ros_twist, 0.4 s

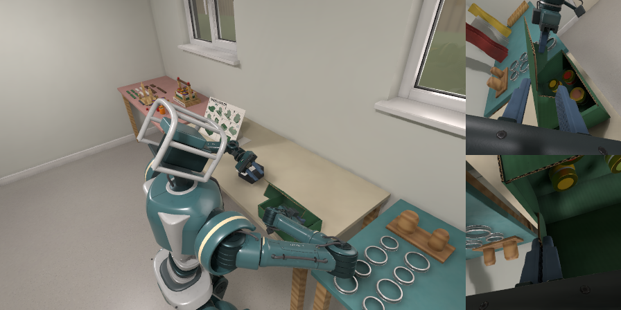R 460 -133 947, 79 -2 -62, 8 100 6, 2. L 449 138 1037, 3 -94 -34, -57 26 -78, 34. Base. Camera -177 -657 1829, 44 71 -55, 82 -57 -8

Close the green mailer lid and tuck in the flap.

right_twist: {linear: {x: 0.000, y: 0.000, z: 0.000}, angular: {x: 0.00, y: 0.00, z: 0.00}}
right_gripper: {position: 0.000}
left_twist: {linear: {x: 0.007, y: -0.036, z: 0.020}, angular: {x: -0.76, y: 0.62, z: 0.03}}
left_gripper: {position: 0.034}
cmd_vel: {linear: {x: 0.000, y: 0.000}, angular: {z: 0.000}}
